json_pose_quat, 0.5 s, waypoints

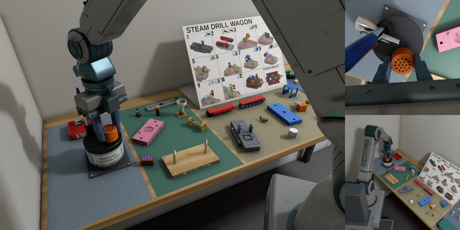R 568 -96 903, 1 0 -100, -31 -95 0, 39. Base. Camera 233 294 1267, 32 -77 -55, -93 -36 -3
{"arm": {"position": [0.568, -0.096, 0.903], "rotation": [0.000, -0.988, 0.157, -0.003], "gripper": 0.039}, "base": [0.000, 0.000, 0.000]}

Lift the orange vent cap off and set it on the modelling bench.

{"arm": {"position": [0.568, -0.097, 0.906], "rotation": [-0.002, -0.958, -0.286, -0.005], "gripper": 0.029}}
